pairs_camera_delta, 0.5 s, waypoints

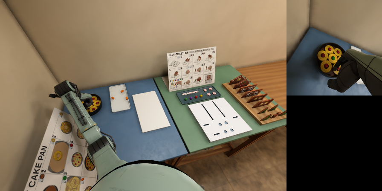R -389 96 850, -4 84 54, 14 -53 84, 19, tips 20 29 148, 20 83 150, 8 53 90, -13 48 80. Base. Camera 766, 0 -67 -74

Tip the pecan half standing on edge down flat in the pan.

position x=+8 y=+24 z=+1 rotation rx=-0.3 ry=-0.1 rz=+0.1 grip=+1 thumb thumb_x=+0 thumb_y=+0 thumb_z=+0 index index_x=+0 index_y=+0 index_z=+0 middle middle_x=+0 middle_y=+0 middle_z=+0 ring ring_x=+0 ring_y=+0 ring_z=+0 | base forward=+0 left=+0 turn_left=+0.0
